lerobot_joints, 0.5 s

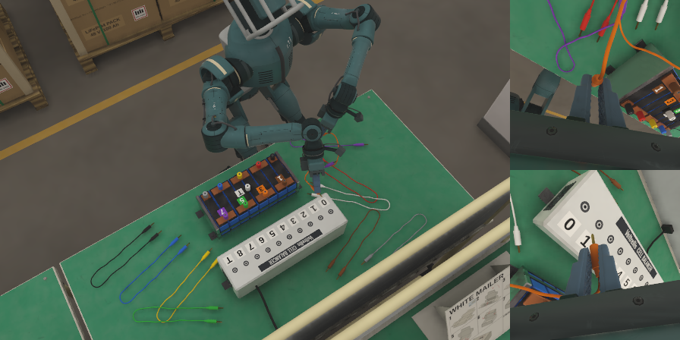R joints 115 39 -100 90 -105 90 -4, 586 -254 208, 48 -30 -82, 65 -51 56, 10. L joints 125 5 -113 77 -36 71 -100, 435 -76 179, -14 -27 -95, 39 -90 20, 10. Torso joints 263. Base. Camera 990 -808 1617, -37 28 -88, 67 74 -4
{"right_j1.pos": 115.0, "right_j2.pos": 39.0, "right_j3.pos": -100.1, "right_j4.pos": 90.0, "right_j5.pos": -104.9, "right_j6.pos": 90.3, "right_j7.pos": -4.4, "right_grip.pos": 9, "left_j1.pos": 124.9, "left_j2.pos": 5.0, "left_j3.pos": -113.3, "left_j4.pos": 77.4, "left_j5.pos": -36.2, "left_j6.pos": 71.4, "left_j7.pos": -99.5, "left_grip.pos": 9, "t1.pos": 263.0, "forward.pos": 0.0, "left.pos": 0.0, "turn_left.pos": 0.0}

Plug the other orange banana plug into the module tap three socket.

{"right_j1.pos": 115.0, "right_j2.pos": 39.1, "right_j3.pos": -100.1, "right_j4.pos": 90.1, "right_j5.pos": -104.9, "right_j6.pos": 90.3, "right_j7.pos": -4.4, "right_grip.pos": 0, "left_j1.pos": 124.9, "left_j2.pos": 5.1, "left_j3.pos": -113.3, "left_j4.pos": 77.6, "left_j5.pos": -36.3, "left_j6.pos": 71.4, "left_j7.pos": -99.5, "left_grip.pos": 0, "t1.pos": 263.1, "forward.pos": 16.5, "left.pos": -81.9, "turn_left.pos": 5.8}
